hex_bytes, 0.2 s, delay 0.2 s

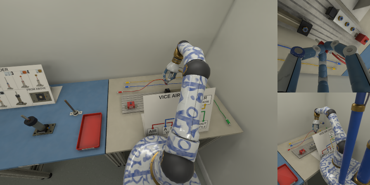R 205 577 591, -26 93 -24, -94 -31 -17, 2, tips 0 -5 143, 11 3 145, -11 3 145. Base. Head -8 50. Camera 735, 0 77 64, 100 0 0

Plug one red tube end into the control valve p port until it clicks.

8CA93191557C7F2721FFF800800800800800800800800800800800800800800
